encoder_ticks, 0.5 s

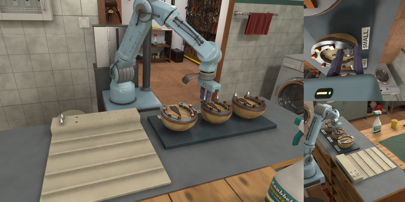R joints -17 28 26 101 -31 64 -65, 461 289 119, -1 1 -100, -99 -10 1, 28. Torso joints 437. Base. Camera 1159 -196 486, -85 30 -44, 31 95 3
1857,2368,2342,3195,1694,2773,1309,28,437,0,0,2048

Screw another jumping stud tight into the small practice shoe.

1976,2402,2493,3193,1590,2805,678,28,437,0,0,2048
